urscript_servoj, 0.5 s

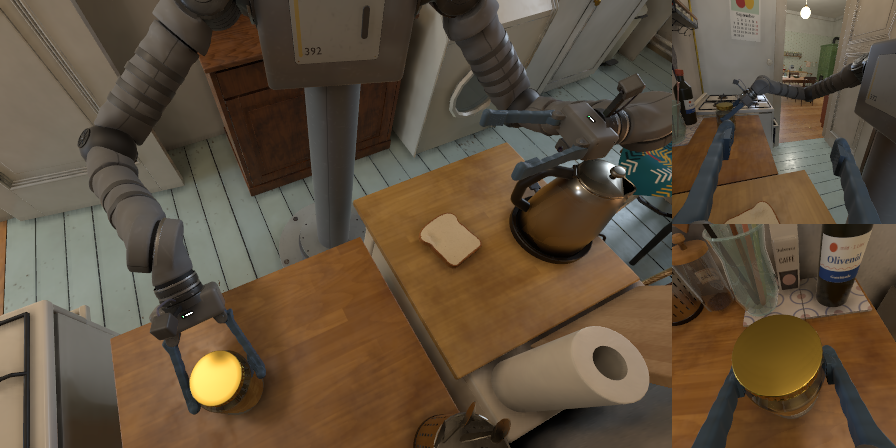R joints 42 45 -40 100 -152 66 -1, 700 -247 92, 72 28 -63, 36 -93 0, 94. L joints 11 38 19 112 -88 113 -93, 398 251 275, 1 -100 -7, -99 -1 -10, 124. Camera 781 -80 700, -51 6 -86, 11 99 0
servoj([0.7343, 0.7842, -0.7006, 1.7380, -2.6571, 1.1460, -0.0092]) # right
rq_move(62) # right
servoj([0.1989, 0.6706, 0.3309, 1.9506, -1.5424, 1.9689, -1.6237]) # left
rq_move(0) # left

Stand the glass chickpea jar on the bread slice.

servoj([0.7798, 0.7985, -0.7005, 1.7648, -2.6477, 1.2044, -0.0133]) # right
rq_move(111) # right
servoj([0.1980, 0.6707, 0.3321, 1.9513, -1.5418, 1.9693, -1.6240]) # left
